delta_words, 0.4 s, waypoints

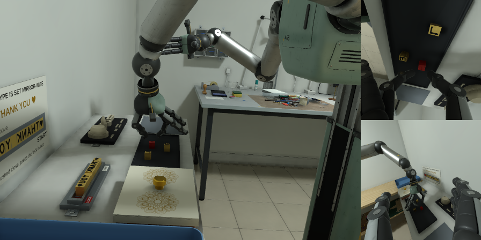R -11 28 1111, -45 7 -89, -88 12 45, 126, tips 0 -75 145, 23 74 147, 0 74 147, -23 74 147. L -69 293 863, 8 94 33, -99 12 -11, 24, tips 0 22 145, 23 -103 129, 0 -20 147, -23 -103 129. Base. Camera 1152, 2 27 96, 100 -7 0

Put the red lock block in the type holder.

R right 0 tipaway 0 L left 1 down 27 away 9 tipaway 1 cw 1t500500500i500500500m500501500r500500500 B500500500
